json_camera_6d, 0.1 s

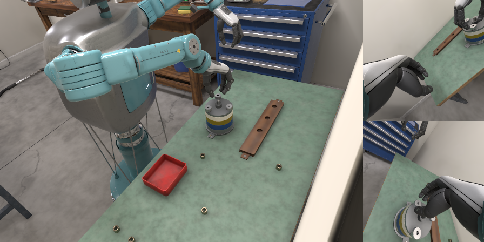R 120 -98 830, 14 75 65, 88 -40 27, 26, tips 15 27 124, 23 68 126, 6 67 125. L 189 -313 989, 14 75 65, -79 -32 53, 27, tips 15 -26 125, 23 -68 126, 6 -68 126. Base. Camera 606, -14 -75 -65
{"right": {"position": [0.120, -0.098, 0.830], "rotation": [-0.456, -0.537, 0.710, 0.879, -0.396, 0.265], "gripper": 0.026, "thumb": [0.015, 0.027, 0.124], "index": [0.023, 0.068, 0.126], "middle": [0.006, 0.067, 0.125]}, "left": {"position": [0.189, -0.313, 0.989], "rotation": [-0.601, 0.587, -0.541, -0.786, -0.315, 0.532], "gripper": 0.027, "thumb": [0.015, -0.026, 0.125], "index": [0.023, -0.068, 0.126], "middle": [0.006, -0.068, 0.126]}, "base": [0.000, 0.000, 0.000]}

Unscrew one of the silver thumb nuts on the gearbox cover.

{"right": {"position": [0.120, -0.100, 0.831], "rotation": [-0.119, -0.642, 0.758, 0.983, -0.183, 0.000], "gripper": 0.026, "thumb": [0.016, 0.027, 0.124], "index": [0.023, 0.068, 0.126], "middle": [0.006, 0.067, 0.125]}, "left": {"position": [0.188, -0.314, 0.989], "rotation": [-0.602, 0.587, -0.541, -0.786, -0.315, 0.532], "gripper": 0.027, "thumb": [0.015, -0.025, 0.125], "index": [0.023, -0.068, 0.126], "middle": [0.006, -0.067, 0.126]}, "base": [0.000, 0.000, 0.000]}
